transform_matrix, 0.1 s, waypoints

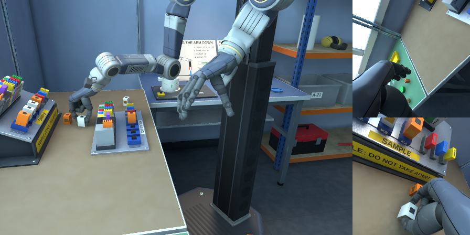R 510 -228 830, 0 0 -100, 73 -69 0, 12, tips 15 28 124, 15 65 125, 6 44 73, -10 40 65, -22 39 58. L 341 280 1003, 15 36 -92, -92 38 0, 96, tips 15 12 123, 21 -106 124, 4 -106 125, -13 -107 122, -28 -104 102. Base. Camera 727 716 1244, -52 -75 -40, -83 56 3
right matrix: 0.688 0.726 0.005 0.510 0.726 -0.688 0.002 -0.228 0.005 0.002 -1.000 0.830; gripper: 0.012; thumb: 0.015 0.028 0.124; index: 0.015 0.065 0.125; middle: 0.006 0.044 0.073; ring: -0.010 0.040 0.065; little: -0.022 0.039 0.058
left matrix: -0.353 -0.923 0.151 0.341 -0.850 0.384 0.361 0.280 -0.391 -0.001 -0.920 1.003; gripper: 0.096; thumb: 0.015 0.012 0.123; index: 0.021 -0.106 0.124; middle: 0.004 -0.106 0.125; ring: -0.013 -0.107 0.122; little: -0.028 -0.104 0.102
base: 0.000 0.000 0.000

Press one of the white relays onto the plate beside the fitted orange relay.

right matrix: 0.688 0.726 0.001 0.509 0.726 -0.688 -0.005 -0.227 -0.003 0.004 -1.000 0.845; gripper: 0.000; thumb: 0.019 0.062 0.109; index: 0.021 0.031 0.110; middle: 0.006 0.044 0.071; ring: -0.010 0.040 0.063; little: -0.021 0.039 0.056
left matrix: -0.351 -0.925 0.147 0.341 -0.853 0.381 0.357 0.280 -0.386 0.000 -0.922 1.003
base: 0.000 0.000 0.001
